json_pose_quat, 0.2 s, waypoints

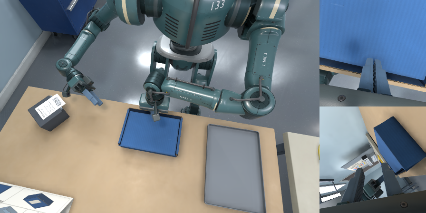R 355 -328 150, 55 81 -20, -36 1 -93, 32. L 355 -85 104, 17 0 -99, 3 -100 0, 2. Base. Camera 599 -21 757, -41 -7 -91, -18 98 1
{"right": {"position": [0.355, -0.328, 0.150], "rotation": [0.624, -0.697, 0.341, -0.093], "gripper": 0.032}, "left": {"position": [0.355, -0.085, 0.104], "rotation": [0.001, -0.996, -0.013, -0.085], "gripper": 0.002}, "base": [0.000, 0.000, 0.000]}

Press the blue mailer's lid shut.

{"right": {"position": [0.343, -0.374, 0.150], "rotation": [0.603, -0.675, 0.410, -0.111], "gripper": 0.040}, "left": {"position": [0.370, -0.058, 0.133], "rotation": [-0.033, -0.995, -0.008, -0.092], "gripper": 0.023}}
